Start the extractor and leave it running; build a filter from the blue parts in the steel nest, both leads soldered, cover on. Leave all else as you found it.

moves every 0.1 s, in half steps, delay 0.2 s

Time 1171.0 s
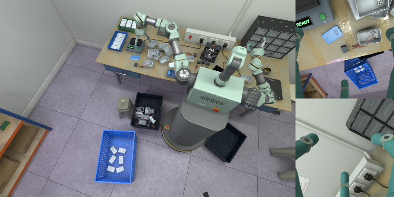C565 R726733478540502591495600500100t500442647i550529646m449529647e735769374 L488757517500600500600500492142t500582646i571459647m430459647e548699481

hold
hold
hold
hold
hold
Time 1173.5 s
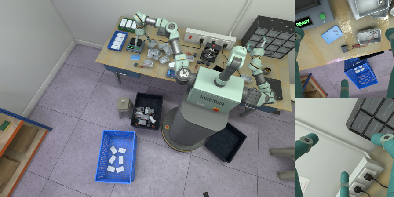C565 R726733478540502591495600500100t500442647i550529646m449529647e735769374 L487757517500600500600500492142t500580647i569460647m431460647e548699481

Lt500494499i491505499m508505499
Lt500495500i491506500m509505500
Lt500495500i490506500m509505500
Lt500494500i489506500m510506500
Lt500493500i490506500m509505500
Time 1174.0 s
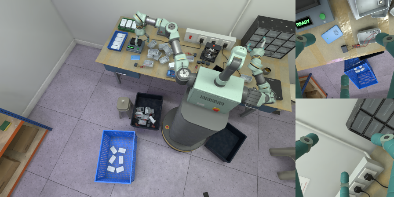C565 R726733478540502591495600500100t500442647i550529646m449529647e735769374 L487757517500600500600500492107t500564647i552470647m448470647e548699481

Lt500492500i491505500m510505500
Lt500492500i496502500m504502500
Lt500492500i497502500m504502500
Lt500492500
Lt500495500i488507498m512507498
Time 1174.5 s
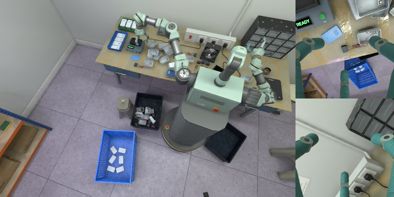C565 R726733478540502591495600500100t500442647i550529646m449529647e735769374 L487757517500600500600500492083t500552647i541476647m458475647e548699481

Lt500498500i499500500m501501500
Lt500491499i491505499m509506498
Lt500498500i505497501m495498501
Lm496498500
L501500497
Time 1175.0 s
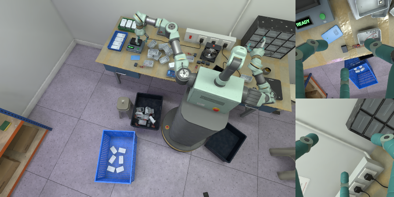C565 R726733478540502591495600500100t500442647i550529646m449529647e735769374 L487757517500600500600500492065t500543646i534480646m466480646e548699481

L497506497
L495516498
L489530498500498500500
L485542499
L480554499
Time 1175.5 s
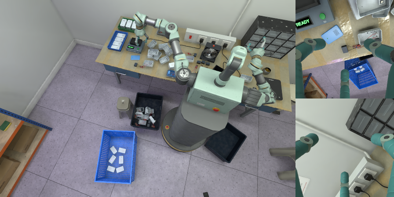C565 R726733478540502591495600500100t500442647i550529646m449529647e735769374 L487758517500600500600500492075t500546647i539477647m460477646e547700481

L478560498500498500500
L476564498
L476564498502496499500
L476564498
L476564498
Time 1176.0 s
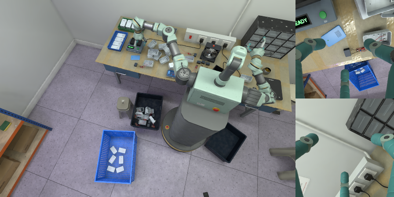C565 R726733478540502591495600500100t500442647i550529646m449529647e735769374 L482771517500600500600500494076t500546647i539477647m460477646e542709481

L478564500501498502500
L477564500501496502500
L478564500
L476564498
L478560498500498500500
